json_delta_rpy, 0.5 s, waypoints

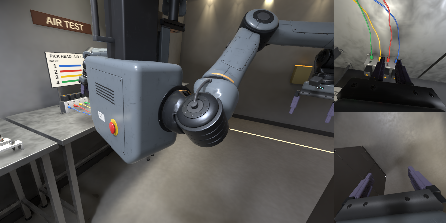R 531 -408 297, 0 0 -100, 0 100 0, 94. L 62 774 184, -14 33 -93, -92 -39 0, 30. Base. Camera -246 -418 470, 66 67 -35, 73 -68 7

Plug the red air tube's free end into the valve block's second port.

{"right": {"position": {"x": -0.1, "y": 0.0, "z": 0.4}}, "left": {"position": {"x": 4.1, "y": -9.8, "z": 5.9}, "rotation": {"roll": 0.0, "pitch": 0.1, "yaw": 0.1}}}
